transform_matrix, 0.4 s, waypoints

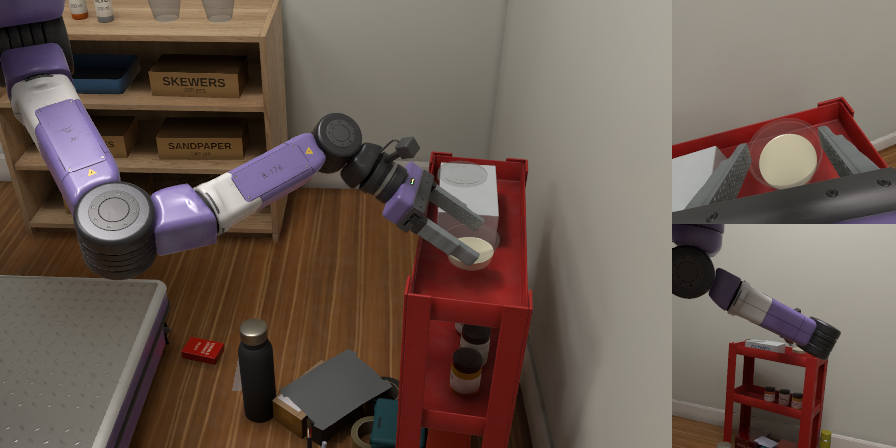R 1004 -126 592, 83 -16 -53, -18 -98 0, 84. Camera 853 -1076 1256, -5 83 -56, 100 6 -1
matrix: 0.524 -0.184 0.831 1.004 -0.098 -0.983 -0.156 -0.126 0.846 0.000 -0.533 0.592; gripper: 0.084

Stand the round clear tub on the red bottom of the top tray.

matrix: 0.522 -0.184 0.833 1.007 -0.098 -0.983 -0.156 -0.126 0.847 0.000 -0.531 0.577; gripper: 0.082
